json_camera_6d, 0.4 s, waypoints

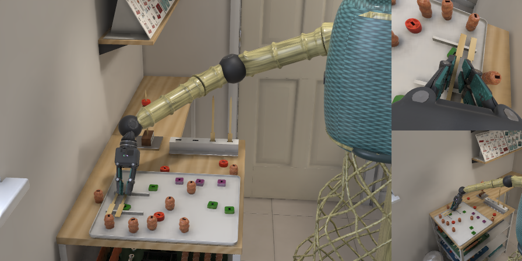R -252 210 1889, -6 97 -26, -100 -3 9, 19. Base. Camera 1049, 0 -90 -43
{"arm": {"position": [-0.252, 0.210, 1.889], "rotation": [-0.077, -0.259, -0.963, -0.995, -0.034, 0.089], "gripper": 0.019}, "base": [0.000, 0.000, 0.000]}

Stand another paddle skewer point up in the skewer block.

{"arm": {"position": [-0.252, 0.217, 1.894], "rotation": [-0.073, -0.251, -0.965, -0.995, -0.041, 0.086], "gripper": 0.019}, "base": [0.000, 0.000, 0.000]}
